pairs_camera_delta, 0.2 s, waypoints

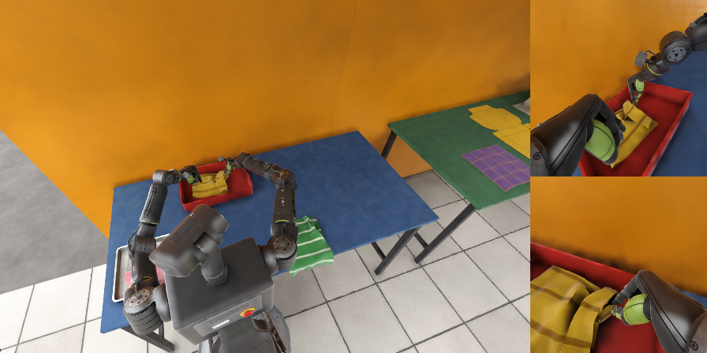R -218 -24 1445, -36 68 64, -22 -73 65, 0, tips 13 39 125, 16 52 126, 6 45 63, -10 42 56, -22 42 51. L -328 21 1269, 39 54 75, -16 84 -52, 0, tips 21 -44 80, 17 -46 124, 6 -43 75, -10 -41 66, -22 -39 60. Base. Camera 1909, -2 -67 -74

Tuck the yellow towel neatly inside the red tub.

R: position x=+0 y=+0 z=+0 rotation rx=+0.0 ry=+0.0 rz=-0.1 grip=+1 thumb thumb_x=+2 thumb_y=+12 thumb_z=-4 index index_x=+2 index_y=-12 index_z=-4 middle middle_x=+0 middle_y=-1 middle_z=+1 ring ring_x=+0 ring_y=+0 ring_z=+0 little little_x=+1 little_y=-1 little_z=+1 | L: position x=+30 y=+1 z=+24 rotation rx=-1.2 ry=+1.0 rz=+1.2 thumb thumb_x=+0 thumb_y=+0 thumb_z=+0 index index_x=+0 index_y=-2 index_z=+1 middle middle_x=+0 middle_y=+0 middle_z=+1 ring ring_x=+0 ring_y=+0 ring_z=+0 little little_x=+0 little_y=+0 little_z=+0 | base forward=+0 left=+0 turn_left=+0.0
